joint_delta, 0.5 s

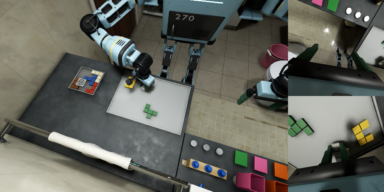R joints 86 47 -84 116 69 -86 97, 411 -202 57, 1 0 -100, -48 -88 0, 24. L joints 116 49 -87 98 -85 96 -131, 508 271 252, 0 0 -100, 0 -100 0, 110. Torso joints 459. Base. Camera 824 -93 803, -43 -12 -90, -21 98 -2

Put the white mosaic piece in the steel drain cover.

R471716535516538559548488 L501500500500500501500500 B500500500
